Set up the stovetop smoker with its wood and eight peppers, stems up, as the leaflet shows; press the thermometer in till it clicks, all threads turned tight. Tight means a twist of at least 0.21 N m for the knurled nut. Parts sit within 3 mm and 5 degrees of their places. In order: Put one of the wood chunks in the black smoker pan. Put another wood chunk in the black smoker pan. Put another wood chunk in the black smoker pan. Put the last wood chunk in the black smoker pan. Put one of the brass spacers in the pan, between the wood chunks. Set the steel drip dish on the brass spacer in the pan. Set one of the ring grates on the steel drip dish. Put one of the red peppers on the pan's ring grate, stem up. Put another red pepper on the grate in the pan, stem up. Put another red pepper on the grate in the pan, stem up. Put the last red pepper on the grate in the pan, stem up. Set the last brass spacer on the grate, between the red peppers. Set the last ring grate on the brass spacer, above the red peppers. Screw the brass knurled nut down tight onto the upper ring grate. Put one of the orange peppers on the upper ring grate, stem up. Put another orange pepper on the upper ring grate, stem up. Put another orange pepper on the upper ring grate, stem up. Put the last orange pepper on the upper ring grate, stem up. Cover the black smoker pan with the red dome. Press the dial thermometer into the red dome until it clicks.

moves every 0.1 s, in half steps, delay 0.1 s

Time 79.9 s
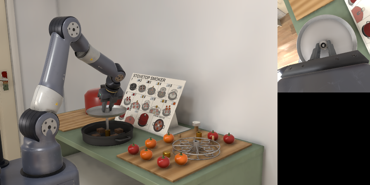C512 R457612652473586544585500553026e432508574

R500550498
R500552498
R500550498
R500546498
R500540498
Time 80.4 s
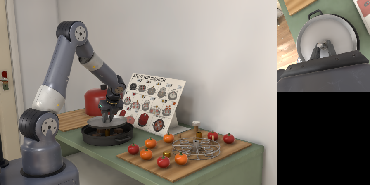C512 R457626651473586544585500553026e438513581

R500528498
R500516498
R500504498
R500502500500500500514
hold
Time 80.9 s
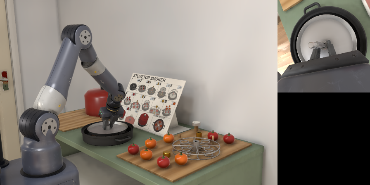C512 R457631651473586544585500552026e440515584

hold
hold
hold
hold
R498484498
R498464496
